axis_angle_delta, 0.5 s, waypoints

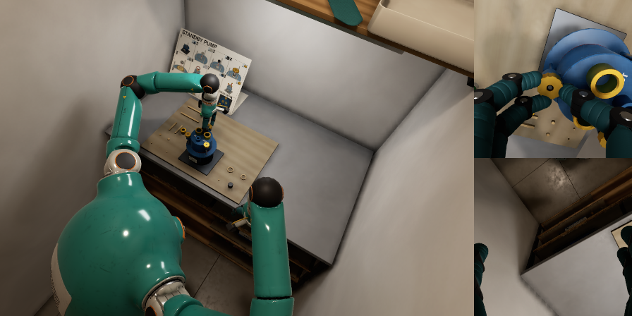R 324 -179 359, 0 0 -100, 0 100 0, 126, tips 0 -75 146, 12 74 147, -12 74 147. L 463 358 181, 0 0 -100, -71 -70 0, 10, tips 0 14 144, 12 -18 146, -12 -8 145. Base. Camera 72 -377 1145, 36 45 -82, 87 -49 11

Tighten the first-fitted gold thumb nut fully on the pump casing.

right position: 0.1 -0.1 0.0; rotation: 0.74 0.61 0.27 0.1
left position: 0.4 -0.4 0.1; rotation: -0.33 -0.20 -0.92 0.5; gripper: 1.9; thumb: 0.0 0.5 0.1; index: 0.0 -0.5 0.0; middle: 0.0 -0.5 0.1
base: 0.0 0.0 0.0
